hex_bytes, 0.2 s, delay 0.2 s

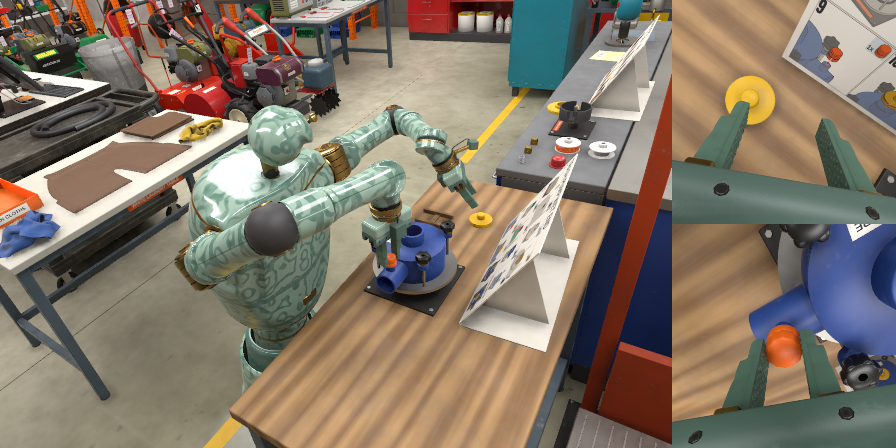R 33 703 856, -1 100 0, 78 1 63, 29. L 291 751 1145, 53 84 -9, -16 0 -99, 60. Base. Camera 1717, -8 57 82, 99 13 0

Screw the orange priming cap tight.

80380C8047FE801D51D3E800800800800800800756800800800
